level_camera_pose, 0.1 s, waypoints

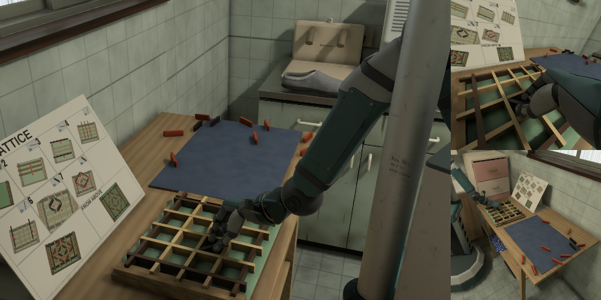R -13 611 781, -52 84 -15, -33 -4 94, 6, tips 15 31 125, 15 62 125, 6 43 73. Base. Camera 662, 1 45 89, 100 -1 0
R497653445448584485467496594006t500500500i500500500m500500500 B500500500

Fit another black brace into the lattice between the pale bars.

R498646448448584485467496594006t500501500i500501500
